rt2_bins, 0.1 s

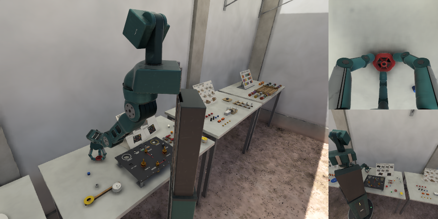R 446 -383 24, 0 0 -100, -16 99 0, 48, tips 0 -31 152, 29 17 152, -28 16 152. Base. Camera -4 644 899, -2 -91 -42, -100 0 4

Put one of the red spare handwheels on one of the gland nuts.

0 128 128 142 128 128 128 197 128 128 128 128 128 128 128 128 128 128 128 128
